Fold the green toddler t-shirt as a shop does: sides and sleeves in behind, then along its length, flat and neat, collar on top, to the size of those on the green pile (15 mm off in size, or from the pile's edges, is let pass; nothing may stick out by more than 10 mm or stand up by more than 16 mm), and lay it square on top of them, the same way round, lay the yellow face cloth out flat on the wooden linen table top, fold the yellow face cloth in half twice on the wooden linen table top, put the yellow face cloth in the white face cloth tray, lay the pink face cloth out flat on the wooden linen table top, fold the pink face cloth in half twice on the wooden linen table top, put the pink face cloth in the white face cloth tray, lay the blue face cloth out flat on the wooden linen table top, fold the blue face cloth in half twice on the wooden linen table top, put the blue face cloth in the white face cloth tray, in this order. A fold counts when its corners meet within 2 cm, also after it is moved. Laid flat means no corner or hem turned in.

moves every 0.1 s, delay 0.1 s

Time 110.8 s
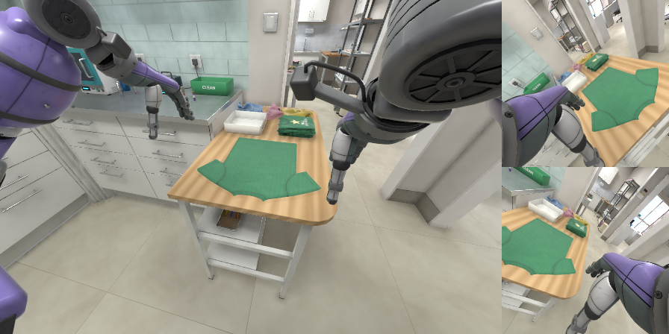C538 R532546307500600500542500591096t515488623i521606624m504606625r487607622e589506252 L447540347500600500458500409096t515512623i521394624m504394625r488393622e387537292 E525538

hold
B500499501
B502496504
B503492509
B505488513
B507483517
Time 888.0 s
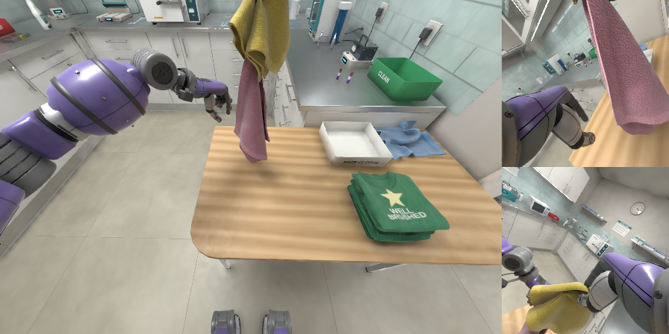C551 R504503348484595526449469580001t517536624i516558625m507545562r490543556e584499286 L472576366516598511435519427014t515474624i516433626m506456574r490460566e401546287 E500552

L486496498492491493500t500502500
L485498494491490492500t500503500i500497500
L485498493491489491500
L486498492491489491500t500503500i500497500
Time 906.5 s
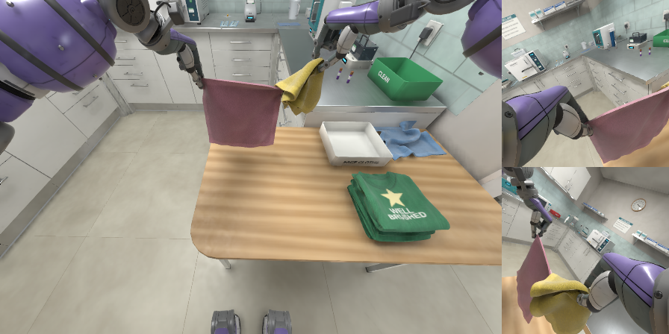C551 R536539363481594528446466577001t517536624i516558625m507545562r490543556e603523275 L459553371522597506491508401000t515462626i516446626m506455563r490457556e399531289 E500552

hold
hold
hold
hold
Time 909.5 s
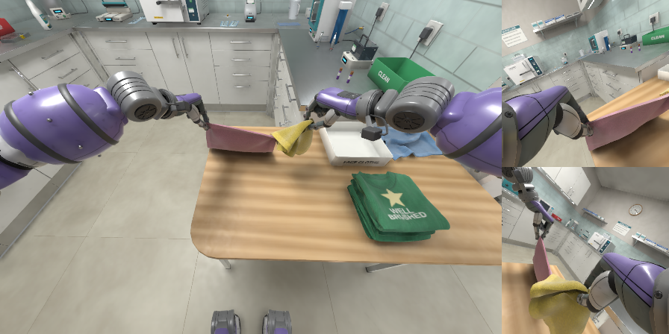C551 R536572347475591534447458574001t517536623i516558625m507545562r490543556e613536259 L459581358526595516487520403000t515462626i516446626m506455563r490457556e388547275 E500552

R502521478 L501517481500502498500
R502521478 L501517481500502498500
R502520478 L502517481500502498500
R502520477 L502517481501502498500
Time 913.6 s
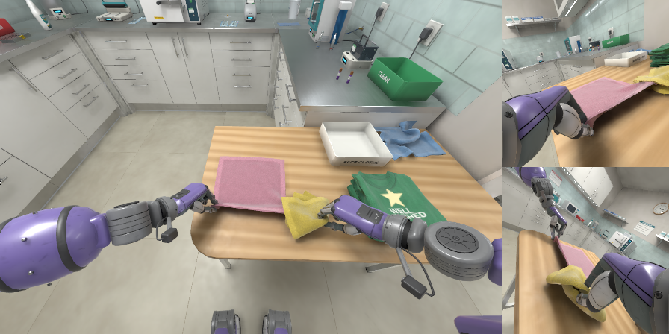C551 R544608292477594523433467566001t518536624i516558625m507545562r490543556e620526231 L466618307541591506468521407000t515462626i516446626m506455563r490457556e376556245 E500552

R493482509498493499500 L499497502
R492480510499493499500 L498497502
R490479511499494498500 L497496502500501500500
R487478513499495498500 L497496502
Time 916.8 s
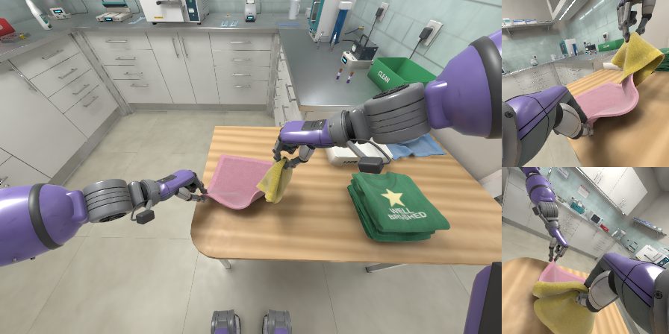C551 R514577317482598510414479546001t519536624i516557625m507545562r490543556e593489272 L458610312542591503461521410000t515462626i516446626m506455563r490457556e373546246 E500552

hold
hold
hold
hold
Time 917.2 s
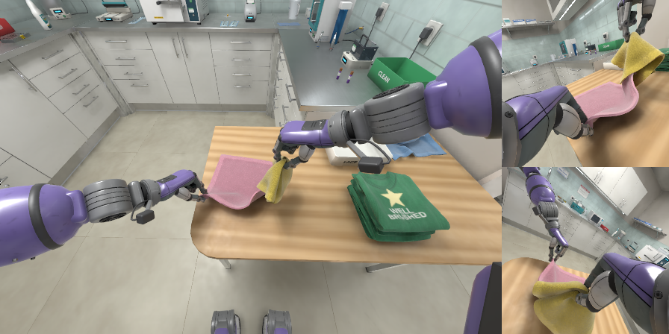C551 R514577317482598510414479546001t519536624i516557625m507545562r490543556e593489272 L458610312542591503461521410000t515462626i516446626m506455563r490457556e373546246 E500552

hold
hold
hold
hold
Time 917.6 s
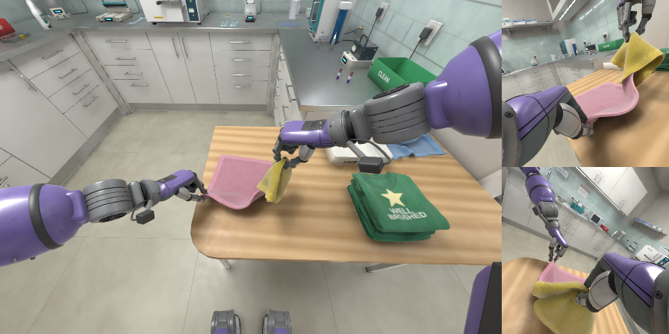C551 R514577317482598510414479546001t519536624i516557625m507545562r490543556e593489272 L458610312542591503461521410000t515462626i516446626m506455563r490457556e373546246 E500552

hold
hold
hold
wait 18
R499500495 L499500497
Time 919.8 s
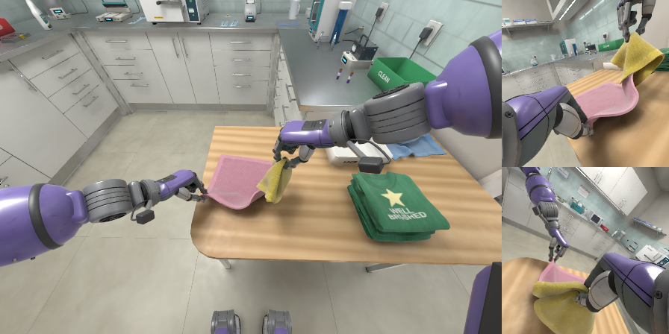C551 R514577317482598510414479546001t519536624i516557625m507545562r490543556e593489272 L458610312542591503461521410000t515462626i516446626m506455563r490457556e373546246 E500552

R498500490499499499500 L499500495
R498501486 L499500494
R498502485 L498500493
R498503484500500499500 L498501493500501499500
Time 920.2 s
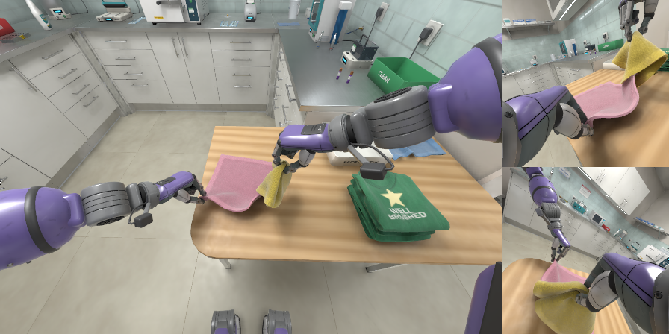C551 R514578312482598509413480546001t519536624i516557625m507545562r490543556e595489271 L458610310542591503461521410000t515462626i516446626m506455563r490457556e372545245 E500552

R498503484 L499501493
R498503484499500499500 L499502493
R498504485499500499500 L499502494
R499506487 L499502495
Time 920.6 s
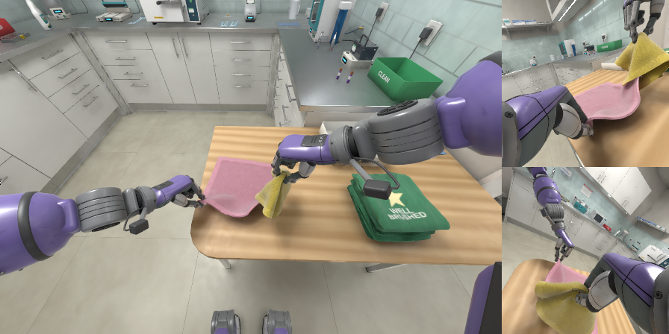C551 R513579307484598508413482546001t519536624i516557625m507545562r490543556e596490270 L457611307542590503460521411000t515462626i516446626m506455563r490457556e372544243 E500552

R501507489 L499502497
R505509491500501501500 L500502498501499500500
R508512491501502501500 L501503498
R511515491501503502500 L502503498501499499500
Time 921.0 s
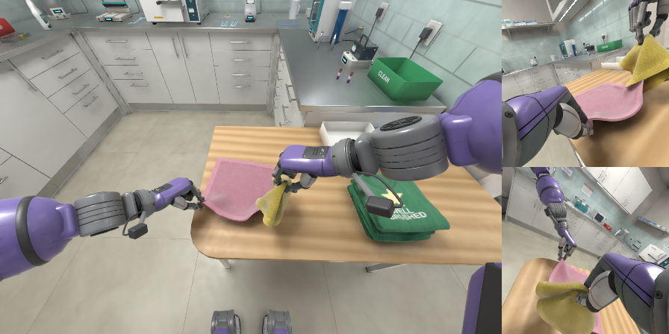C551 R514582302484598509414481547001t519535624i516557625m507545562r490543556e599494269 L457612306543590503461522411000t515462626i516446626m506455563r490457556e371545242 E500552

R513516491501503502500 L503503498501499499500
R516517491501502502500 L503503499501498500500
R517518491501502502500 L503504499501498500500
R517519493501503502500 L503504499
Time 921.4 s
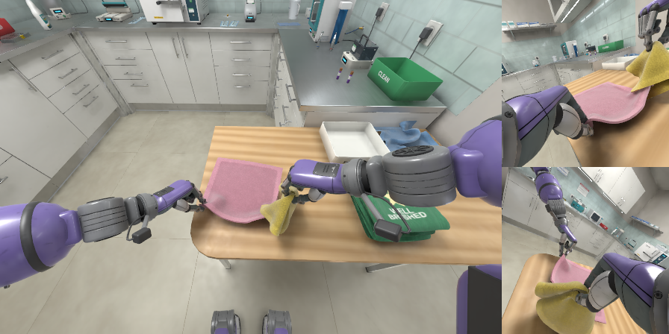C551 R520589298481598511416478549001t519536624i516557625m507545562r490543556e608505263 L458613305543590505463523410000t515462626i516446626m506455563r490457556e372547241 E500552

R516519494501504502500 L503504499501499499500
R516519494501504502500 L503503499502499499500
R516519494502504502500 L504504499
R516519494502504502500 L504503499501498500500
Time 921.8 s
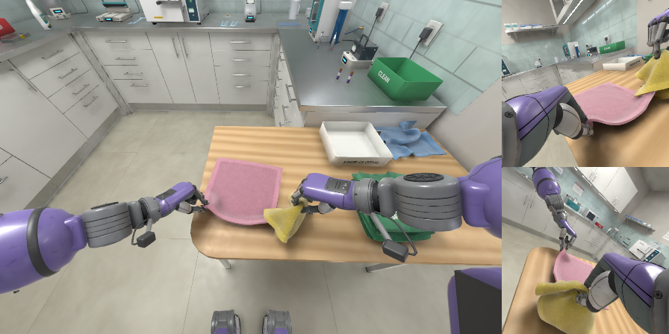C551 R526596296479597514419475553001t519536624i516557625m507545562r490543556e614516255 L459615305544590508464525410000t515462626i516446626m506455563r490457556e372549240 E500552

R516520495502504502500 L504503500501498500500
R516519496501504502500 L504503500
R515518496501504502500 L504504500501499499500
R515516496501504501500 L504504500
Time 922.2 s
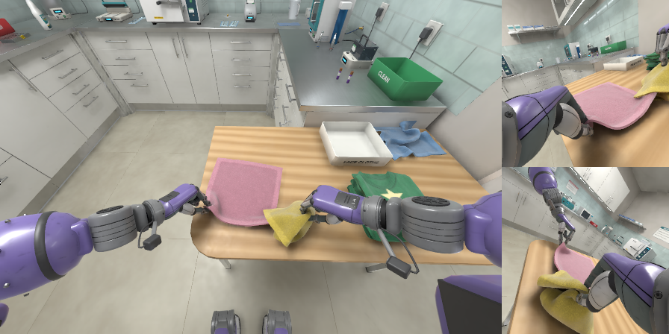C551 R533604294477596517423471557000t518536624i516557625m507545562r490543556e618525244 L461616305544589509466526410000t515462626i516446626m506455563r490457556e373552240 E500552

R515516496501504501500 L504504499501499500500
R515515497501504501500 L505503500502500500500
R514514497500504500500 L505503500
R513512498500503500500 L504503500501500499500
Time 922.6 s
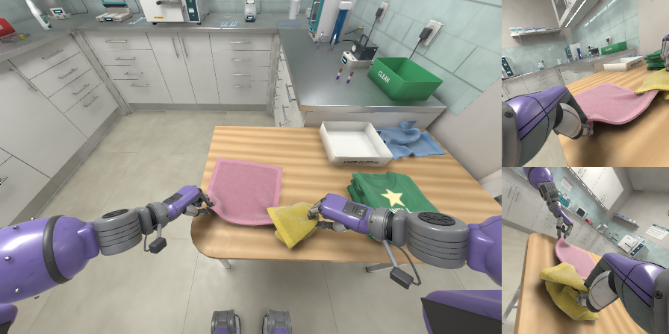C551 R539611292477595520427469562000t518536624i516557625m507545562r490543556e620531235 L463617305545589512467529410000t515462626i516446626m506455563r490457556e374556240 E500552

R512511498500503500500 L503503500
R511510498500503500500 L503503500501500500500
R510509499500503500500 L503503500502500500500
R508508499500502500500 L503502499e502503501
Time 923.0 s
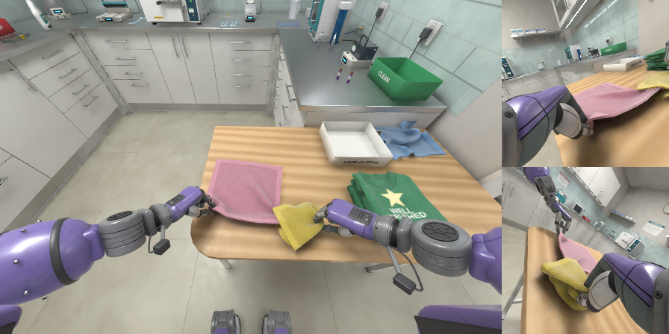C551 R544615292477595521430469564000t518536624i516557625m507545562r490543556e620532232 L464619305545588513467530411000t515462626i516446626m506455563r490457556e375558239 E500552

R507507499500502500500 L503502500
R505504499
hold
hold
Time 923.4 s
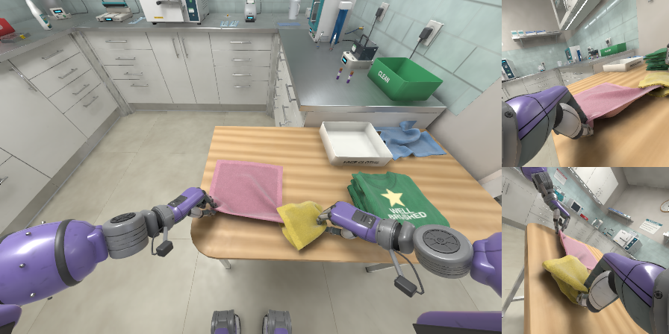C551 R546617291478595521431469566000t518536624i516557625m507545562r490543556e620532231 L465619305545588514467531411000t515462626i516446626m506455563r490457556e376558240 E500552

hold
hold
R500496503 L500495502
R499491506 L499491504500499500500
R498486509 L498488506499499501500
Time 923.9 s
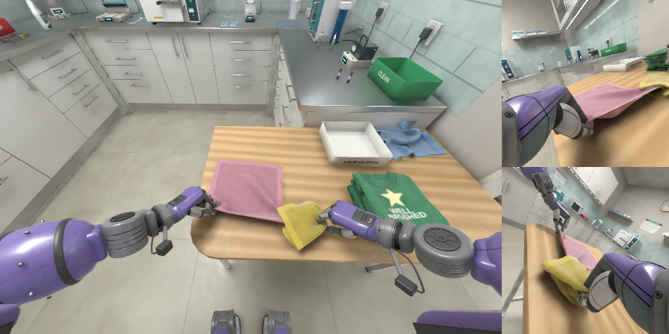C551 R546615293478595521431469566000t518536624i516557625m507545562r490543556e620532231 L465617306545588514468531410000t515462626i516446626m506455563r490457556e375557240 E500552

R497485509 L498487507499499501500
R497483510 L498485508499499501500
R496481511 L498484509499499501500
R496480512 L498483510498499502500
